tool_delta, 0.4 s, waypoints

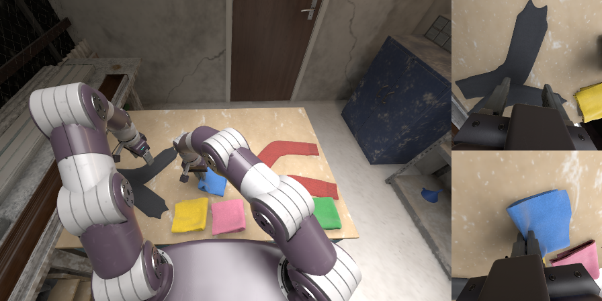R -103 732 429, 17 99 -1, 98 -17 -8, 7. L -334 641 462, 1 100 8, 87 4 -49, 62. Base. Head 0 52. Camera 1599, 0 79 62, 100 0 0

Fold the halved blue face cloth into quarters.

R497491510501500502497 L500500500 B500500500
